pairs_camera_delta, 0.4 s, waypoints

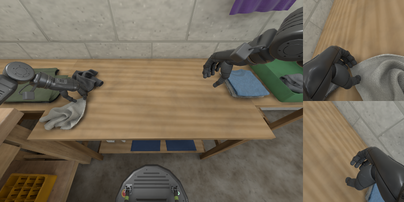R 222 -81 414, 0 59 81, -34 -76 55, 36, tips 15 21 125, 21 72 125, 4 72 125, -13 72 121, -27 74 109. L -372 -11 575, 0 59 81, -89 36 -26, 30, tips 15 -24 124, 21 -69 125, 4 -69 125, -13 -70 122, -27 -72 109. Base. Head 0 46. Camera 1270, 0 -59 -81

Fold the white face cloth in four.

R: position x=+0 y=+0 z=+0 grip=+1 index index_x=+0 index_y=+0 index_z=+0 middle middle_x=+0 middle_y=+0 middle_z=+1 ring ring_x=+0 ring_y=+0 ring_z=+0 little little_x=+0 little_y=+0 little_z=+0 | L: position x=+0 y=+9 z=+10 rotation rx=+0.1 ry=+0.0 rz=+0.0 grip=+1 thumb thumb_x=+0 thumb_y=+0 thumb_z=+0 index index_x=+0 index_y=+0 index_z=+0 middle middle_x=+0 middle_y=+0 middle_z=+0 ring ring_x=+0 ring_y=+0 ring_z=+0 little little_x=+0 little_y=+0 little_z=+0 | base forward=+0 left=+0 turn_left=+0.0 | head pan=-0.2 tilt=+0.0
